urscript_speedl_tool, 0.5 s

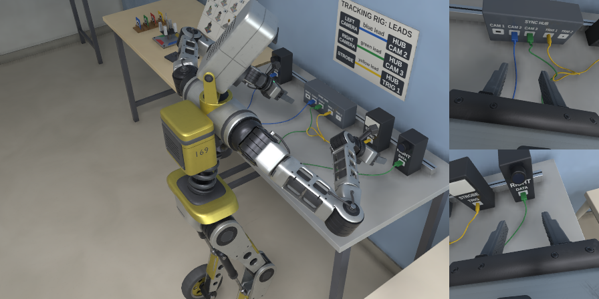R 449 1076 1235, 67 62 40, 52 -1 -86, 59. L 194 1097 1653, 70 67 24, 32 0 -95, 54. Base. Camera 1226, -4 64 77, 100 6 0

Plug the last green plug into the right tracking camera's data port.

halt
